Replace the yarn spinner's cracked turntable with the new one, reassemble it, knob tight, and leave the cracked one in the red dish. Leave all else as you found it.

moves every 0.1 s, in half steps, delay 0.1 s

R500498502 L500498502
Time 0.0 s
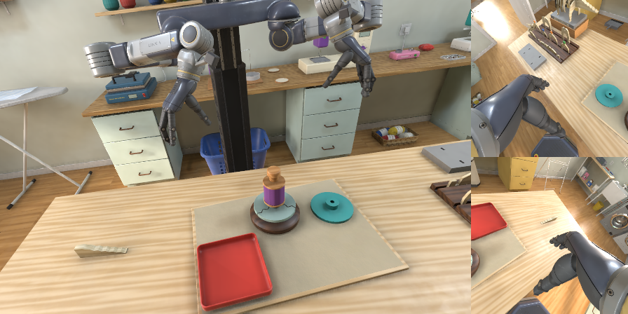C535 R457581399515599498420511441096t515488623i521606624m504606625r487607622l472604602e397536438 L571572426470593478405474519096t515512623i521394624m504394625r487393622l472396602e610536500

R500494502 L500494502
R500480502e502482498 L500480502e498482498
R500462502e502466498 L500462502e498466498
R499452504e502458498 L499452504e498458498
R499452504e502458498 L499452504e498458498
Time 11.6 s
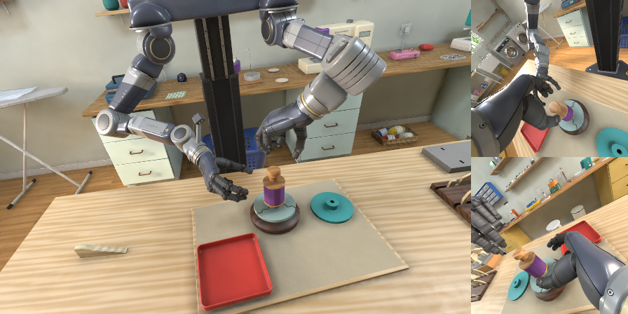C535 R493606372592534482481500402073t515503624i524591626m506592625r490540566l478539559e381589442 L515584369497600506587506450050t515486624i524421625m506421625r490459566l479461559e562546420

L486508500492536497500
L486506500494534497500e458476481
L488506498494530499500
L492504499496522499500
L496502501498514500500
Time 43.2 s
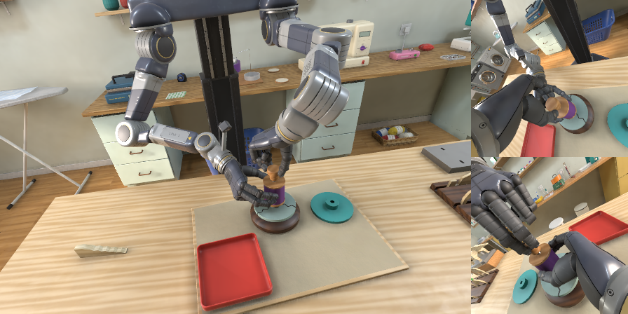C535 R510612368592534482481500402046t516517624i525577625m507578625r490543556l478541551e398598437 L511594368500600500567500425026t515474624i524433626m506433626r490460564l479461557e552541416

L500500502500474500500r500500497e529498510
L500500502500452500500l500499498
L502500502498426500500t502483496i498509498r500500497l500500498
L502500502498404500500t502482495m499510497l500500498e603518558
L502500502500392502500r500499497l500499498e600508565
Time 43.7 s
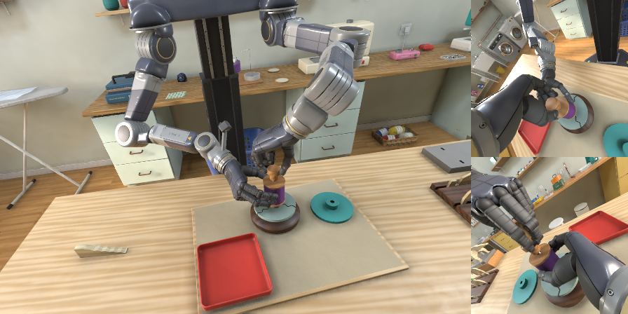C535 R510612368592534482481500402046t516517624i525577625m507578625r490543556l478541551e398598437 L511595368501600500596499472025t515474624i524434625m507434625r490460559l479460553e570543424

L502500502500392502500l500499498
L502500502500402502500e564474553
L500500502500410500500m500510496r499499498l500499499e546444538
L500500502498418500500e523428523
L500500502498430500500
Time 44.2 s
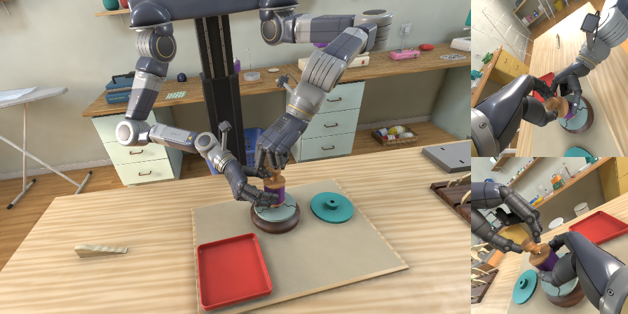C535 R510612368592534482481500402045t517517624i525577625m507578625r490543556l478541551e398598437 L511595368500600500585500552025t514474624i524434625m506434626r490459557l478459551e585536436

L500500502500438500500r500498499
L500500502500440500500e477424493
L499500504500438500500e477452489
L499500504502436500500e484500484
L500500502502434502500e483520478
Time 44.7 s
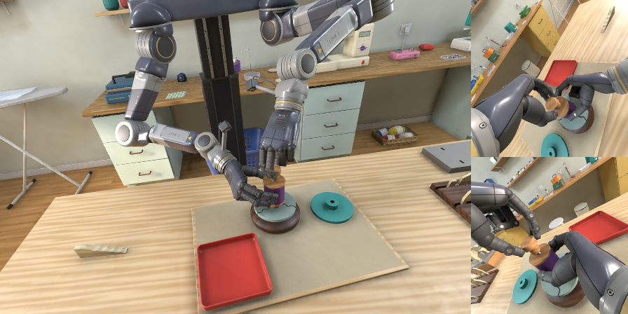C535 R510612368592534482481500402046t517517624i525577625m507578625r490543556l478541551e398598437 L511594368501600500536499593025t514474624i524434625m506433626r490457556l478458551e582519436

L500500502500428502500
L500500502500414500500
L500500502500402500500e430500447
L500500500500394500500
L500500500500394498500e412514446
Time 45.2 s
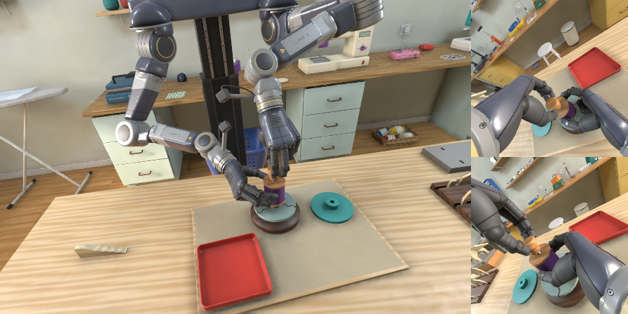C535 R510612368592534482481500402046t516517624i525577625m507578625r490543556l478541551e398598437 L511594368499600500464500593025t514474624i524434625m506434626r490457556l478458551e573520427

L500500502502404498500
L500500502502424500500t502488497i499506498m500507498e435518470
L500500502500456500500t501497500i500501500m500502500
L499500504500488500500t500501500i500499500m500499500
L499500504502512500500t501502500i500497500m500498500
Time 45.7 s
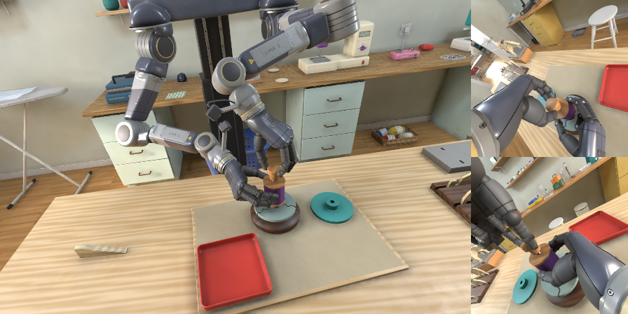C535 R510612368592534482481500402046t516517624i525577625m507578625r490543556l478541551e398598437 L511594368500600499415501552027t513475625i524434626m507433626r490457556l478458551e555524418

L500500502502534500500t501503500i500496500m500497500
L502500502500562500500t500505500i500495500m500495500r500501501l500500501e548486522
Ri498477495m498478494 L502500502500586500500t500503500m500495499r500502504l501502503
L501498504500600500500m500497499r500501503l501503504e584486549
L501498504500604500500t501500500r500502506l501502506
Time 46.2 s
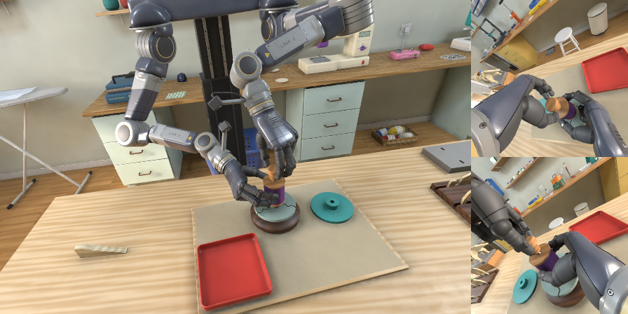C535 R510612368592534482481500402046t516517624i525577626m506578626r490543556l478541551e398598437 L511595368500600500463500593038t514480625i524427626m507427625r490458559l479460554e570521425

L502500502500598500500r500500504e572498554
L500500502502590502500r500500504e551490545
L500498502502580502500r500500502l500500502
L500498500500570502500r500500502l500500502e529514524
L500500498498564502500
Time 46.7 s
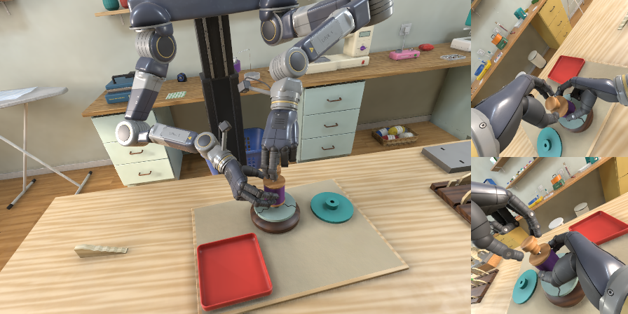C535 R510612368592534482481500402046t516517624i525577626m506578626r490543556l478541551e398598437 L511595369500600501537499593038t515480625i524427626m507427625r490459564l479461559e582520435

L500498498498564500500r500500502
L500498500500566500500r500501501e514580504
L500500502500568500500r500501501
L502500502500572500500
L500498502500582500500
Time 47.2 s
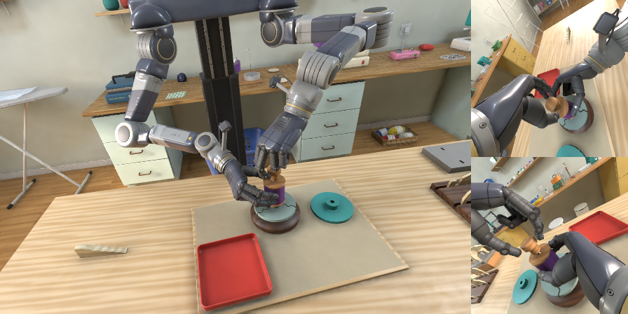C535 R510612368592534482481500402045t516517624i525577626m506578626r490543556l478541551e397598436 L511594368500600501584500554038t515480625i524427626m507427625r490460566l479461560e586535438

L498500502500592500500
L498502502498600500500e431514443
L500500502498604498500
L500498500498604498500
L500500502500598500500t500497500i500503500m500502500
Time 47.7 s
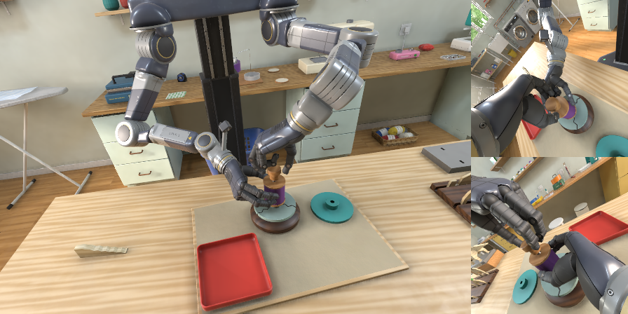C535 R510612368592534482481500402045t516517624i525577626m506578626r490543556l478541551e398598437 L511595368500600500590500457038t515480625i524427626m507427625r490460566l479461560e566543422

L500498502500574498500t500494500i500506500m500505500e408480460
L502498502500546498500
L504498502500522498500t500495500i500506500m500505500
L502500502498502498500t500501500i500506500m500505500
L502500502498480498500i499501499m500505500
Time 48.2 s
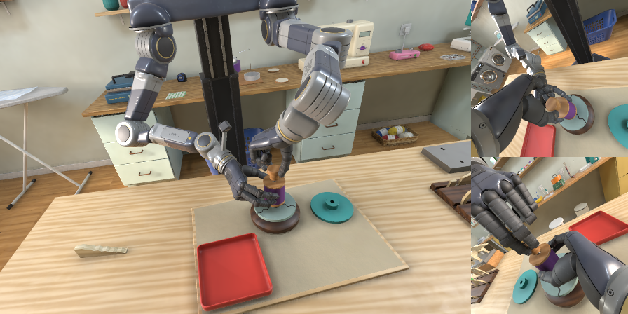C535 R510612368592534482481500402046t516517624i525577626m506578626r490543556l478541551e398598437 L511594368499600501567501426028t515476625i524433626m507432625r490460566l479461560e552541416

L502500502500458500500t500495499i499503499m500501500
L504500501500430500500t501486497i499505498m500502498r500500498l500500498e580514536
L504500501498404500500t502480495i499508498m499505497r500500497l501500497
L502500502498392500500t503481495i499510498m499508497e604512566
L502498502500390502500i498511497r500500497l501499497e590498566
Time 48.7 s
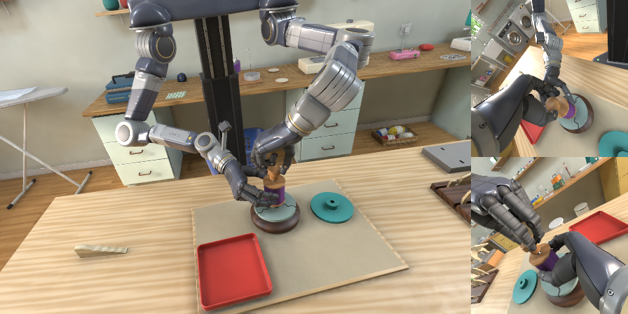C535 R510612368592534482481500402046t516517624i525577626m506578626r490543556l478541551e398598437 L511595368501600500599499488026t514474624i524433626m506433625r490460564l479461557e574544427

L500498502500398502500r500500497e571478558
L500498502498408502500l500500498e551452543
L500498502498416500500r500500497l500500498
L500498502500426500500t503486497i499509498m500505498l500500498e510428513
L500500502500432500500r500499497l500499498
